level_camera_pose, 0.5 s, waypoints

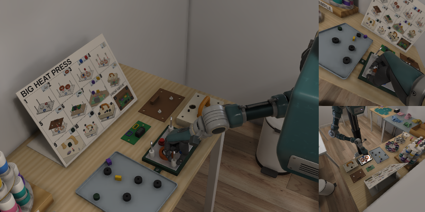R 41 982 836, -11 98 -17, -87 -1 50, 6, tips 15 31 124, 16 59 125, 7 44 66, -10 42 58, -22 41 53. Base. Camera 1024, -1 66 75, 100 1 0
R510746459489598483413499550006t500500500i500500500m500500500r500500500l500500500 B500500500

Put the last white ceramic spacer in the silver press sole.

Rt500499500i500501500l501500500
